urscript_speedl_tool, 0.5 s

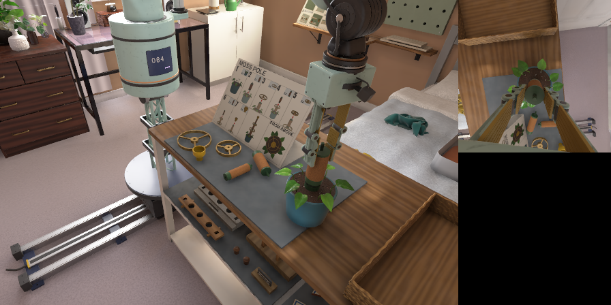R 249 461 619, 0 100 0, -91 0 -41, 49. Camera 698, 1 60 80, 100 -2 0

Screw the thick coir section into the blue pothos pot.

speedl(in_tool([0.000, 0.000, 0.000, -0.01, 0.00, 1.51]), a=5)
rq_move(193)
